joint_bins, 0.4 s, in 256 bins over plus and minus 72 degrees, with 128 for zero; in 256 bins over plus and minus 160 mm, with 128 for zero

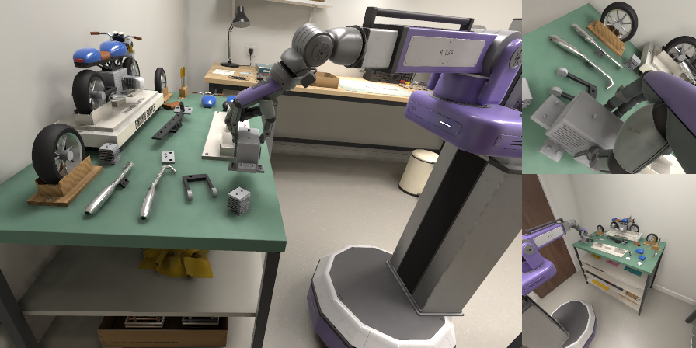R joints -19 88 60 -15 -53 25, 674 187 977, 0 0 -100, 100 -2 0, 43, tips 16 18 122, 24 77 123, 7 76 123, -8 28 65, -17 31 57. Torso joints 701. Base. Camera 710 767 1201, -11 -87 -48, -99 7 11

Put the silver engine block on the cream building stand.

128 128 128 128 128 128 77 128 128 128 128 128 128 128 128 128 128 128 128 128 128 128 128 138 127 128
